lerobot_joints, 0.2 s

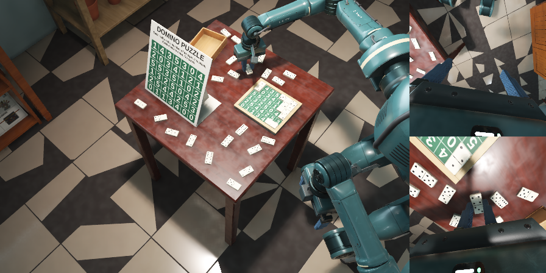R joints 53 85 -61 93 -94 82 -91, 391 -518 764, 0 0 -100, 99 15 0, 23. L joints 90 35 -65 110 -81 113 -103, 395 131 960, 0 0 -100, 0 100 0, 110. Torso joints 261. Base. Camera 690 407 1879, -6 -50 -86, -98 18 -4
{"right_j1.pos": 53.0, "right_j2.pos": 84.6, "right_j3.pos": -61.4, "right_j4.pos": 92.8, "right_j5.pos": -94.0, "right_j6.pos": 81.8, "right_j7.pos": -90.7, "right_grip.pos": 21, "left_j1.pos": 90.5, "left_j2.pos": 35.4, "left_j3.pos": -65.3, "left_j4.pos": 110.1, "left_j5.pos": -80.5, "left_j6.pos": 113.2, "left_j7.pos": -103.3, "left_grip.pos": 100, "t1.pos": 261.2, "forward.pos": 0.0, "left.pos": 0.0, "turn_left.pos": 0.0}

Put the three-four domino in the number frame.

{"right_j1.pos": 52.2, "right_j2.pos": 86.6, "right_j3.pos": -60.5, "right_j4.pos": 98.8, "right_j5.pos": -93.7, "right_j6.pos": 82.3, "right_j7.pos": -57.5, "right_grip.pos": 12, "left_j1.pos": 90.5, "left_j2.pos": 35.4, "left_j3.pos": -65.3, "left_j4.pos": 110.1, "left_j5.pos": -80.5, "left_j6.pos": 113.2, "left_j7.pos": -103.3, "left_grip.pos": 100, "t1.pos": 261.2, "forward.pos": 0.0, "left.pos": 0.0, "turn_left.pos": 0.0}
